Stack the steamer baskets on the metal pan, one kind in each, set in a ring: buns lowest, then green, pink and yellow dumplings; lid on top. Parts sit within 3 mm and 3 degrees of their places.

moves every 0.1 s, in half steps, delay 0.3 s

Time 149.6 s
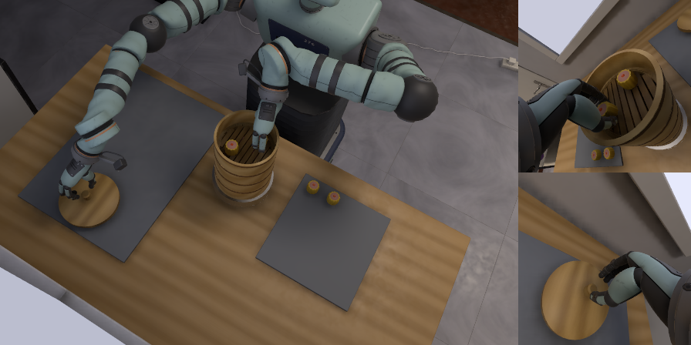C564 R408757358501600500422500437028t512519604i518560606m504559605e444712446 L514728382500600500515500599021t513477604i517443605m503443605e589679384

hold
Lt501493499i500505499
Lt500498500i500502500m500501500
Lt500501500i500499500m500499500
Lt500501500i500499500m500498500
Lt500502500i500498500m500498500
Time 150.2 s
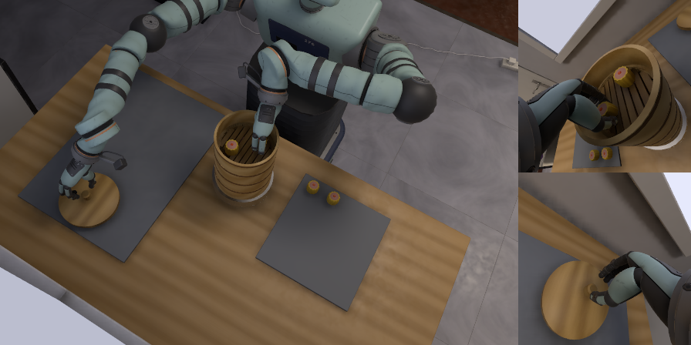C564 R408757358501600500422500437028t512519604i518560606m504559605e444712446 L514730382500600500515500599023t513478605i518442605m503443605e589680384

Lt500502500i500498500m500497500
Lt500506500i500494500m500494500
Lt500506500
Lt500505500
hold
L503492503m500500501
L503472503
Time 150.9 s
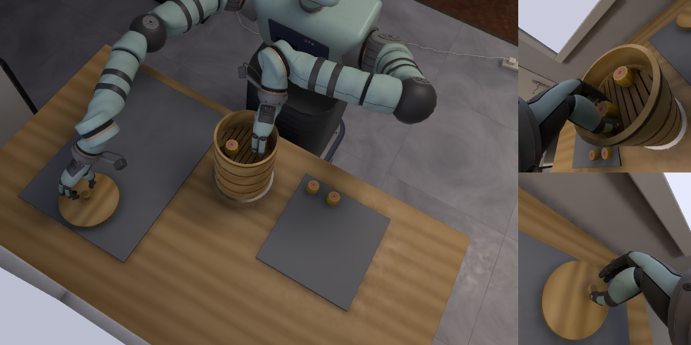C564 R408757358501600500422500437028t512519604i518560606m504559605e444712446 L514730382500600500515500599034t513483605i518437605m503437605e589680384

L502448501
L506426499e506482512
L517416498500502500500e516482513
L546434491500508500500
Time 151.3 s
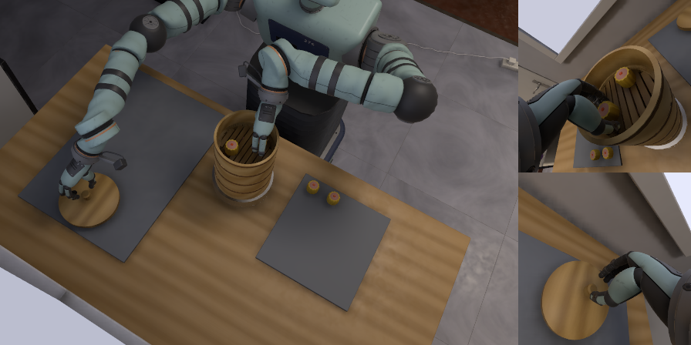C564 R408757358501600500422500437028t512519604i518560606m504559605e444712446 L514728382500600500515500599037t512485605i518435605m503436605e589679384

L576466479498514499500
L594500473500522500500
L599524472501528498500
L595542474501530498500
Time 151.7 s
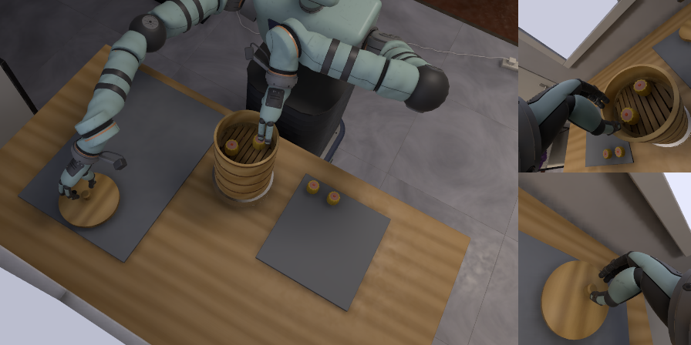C564 R408757358501600500422500437028t512519604i518560606m504559605e444712446 L518712381500600500517500599037t513486605i518435605m503436606e596675387

L589554476501530498500
L582564479500530500500
L578570480500530500500
L571576483500530497500
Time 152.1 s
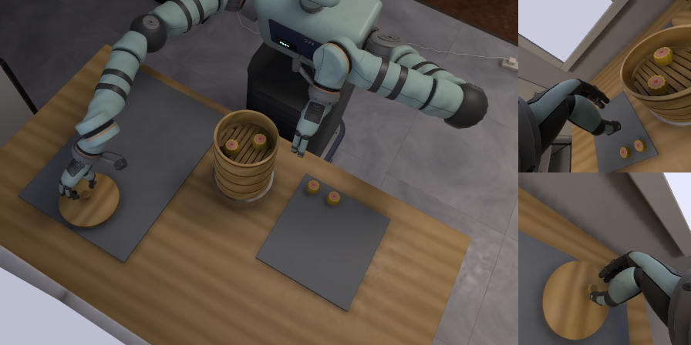C564 R408757358501600500422500437028t512519604i518560606m504559605e444712446 L539717375500600500536500593037t513486605i518435605m503436606e620687385

L561582485500530497500
L551588487500530500500
L542592490500530500500
L531592494500524500500
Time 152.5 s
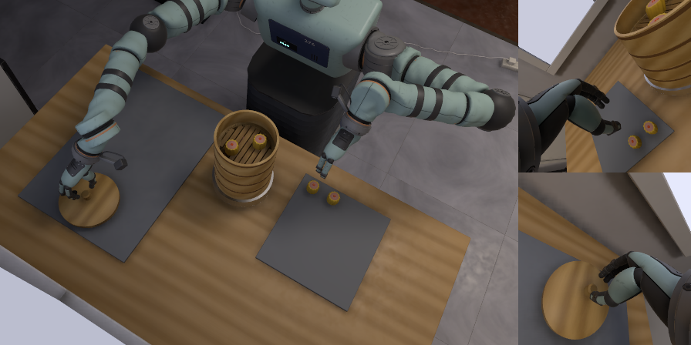C564 R409756358501600500422500437028t512519604i518560606m504559605e444712446 L556733370500600500557500582037t513486605i518435605m503436606e644699395

L521584496500516500500
L511564499500510500500
L503540503
L500518503
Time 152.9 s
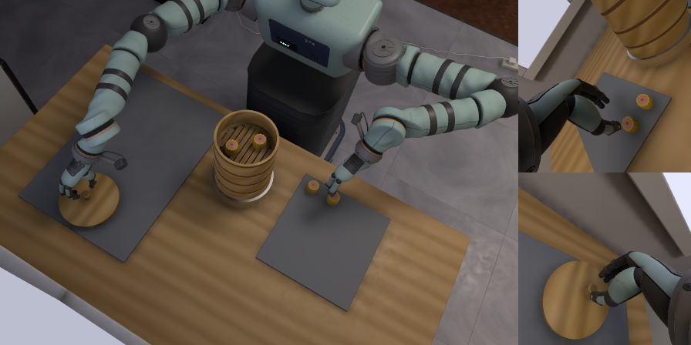C564 R409756358501600500422500437028t512519604i518560606m504559605e444712446 L565754367501600500573500569037t513486605i518435605m503436606e653701405

hold
hold
hold
hold
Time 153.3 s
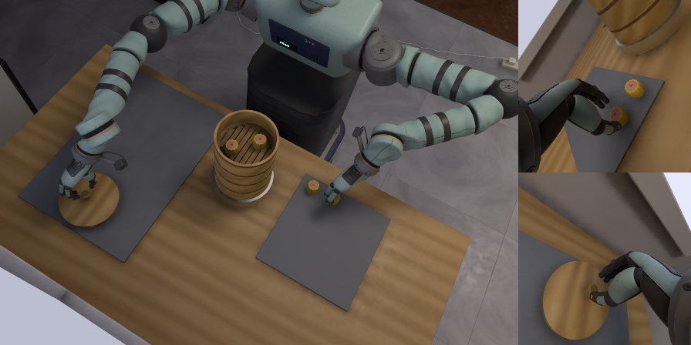C564 R409757358501600500422500437028t512519604i518560606m504559605e444712446 L567764367500600500576500565037t513486605i518435605m503436606e654702404

hold
L497496503
hold
L497496503
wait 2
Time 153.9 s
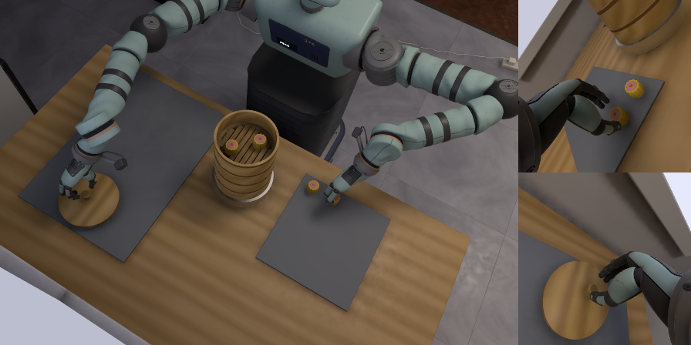C564 R409756358501600500422500437028t512519604i518560606m504559605e444712446 L567764367500600500576500566037t513486605i518435605m503436606e653702404

L500516503t500502500i500498500m500498500
L502536501502500501500t500503500i500497500m500497500
L502538501t500503500
L500530503
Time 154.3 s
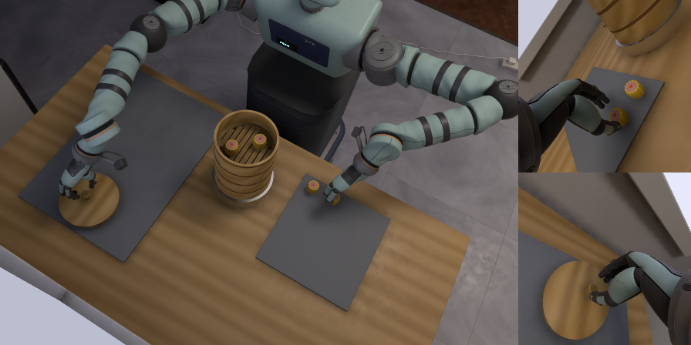C564 R409756358501600500422500437028t512519604i518560606m504559605e444712446 L567765367500600500576500565038t513486605i518435605m503436606e653703404

L500516503
hold
hold
hold
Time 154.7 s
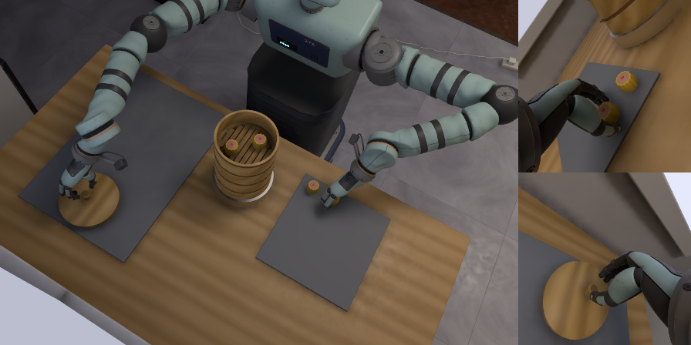C564 R409757358501600500422500437028t512519604i518560606m504559605e444712446 L567773367500600501576500565043t512488605i518433605m503433606e652704402

Lt500494500i500506500m500506500
Lt500488500i500511500m500512500
Lt500488500i500512500m500512500
Lt501495499i500503499m501502499
Lt501492498i500504499m501501499
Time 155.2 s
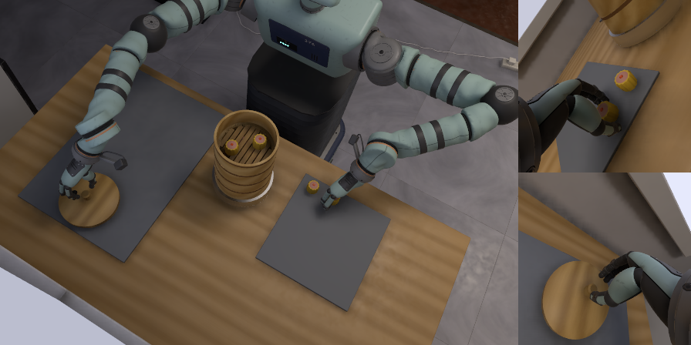C564 R409756358501600500422500437028t512519604i518560606m504559605e444712446 L567773367500600501576500566038t512486605i518435606m503436606e652704402

Lt501489497i500505498m500502498
L499484502i500506499m500503499
L499462502i499508498m500504499
L496434505500502500500m500504499
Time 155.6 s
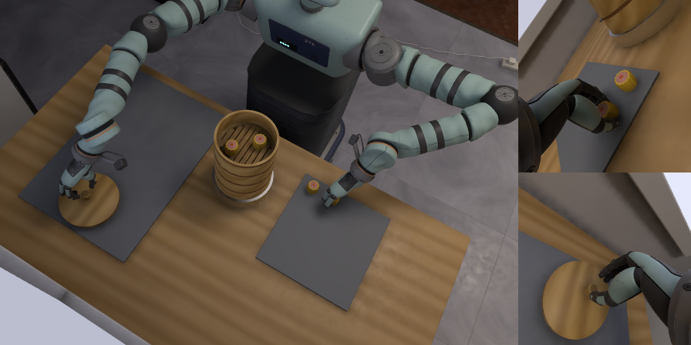C564 R409756358501600500422500437028t512519604i518560606m504559605e444712446 L567773367500600501576500565026t513479604i518441605m504441605e652704402

L492408507500504500500
L484394507500508500500t501491498
L475392508500514500500
L466396514500516500500
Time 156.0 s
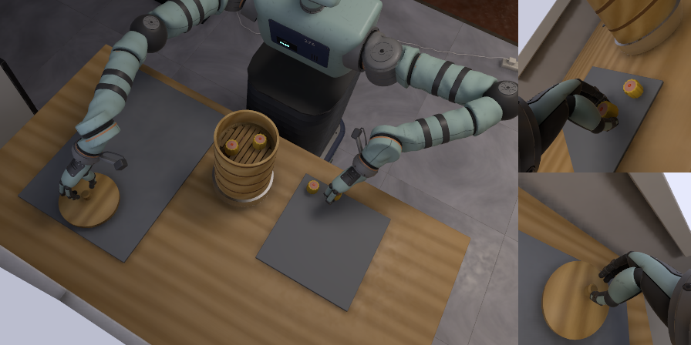C564 R409756358501600500422500437028t512519604i518560606m504559605e444712446 L566763367500600500576500565023t513478604i517442605m503443605e653703404

L456400516500516500500
L446404518500516500500e455490451
L440412523500518500500
L432418527500518500500
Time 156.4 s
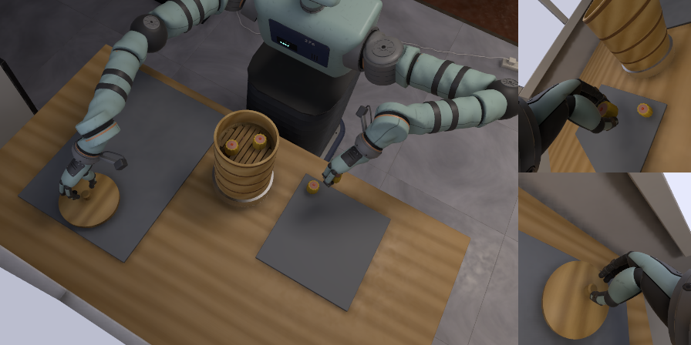C564 R409756358501600500422500437028t512519604i518560606m504559605e444712446 L560740369500600500582500557022t513477604i517443605m503443605e652701403

L423426528500516500500
L416432530499516502500
L414442533499516502500
L410452535499516502500
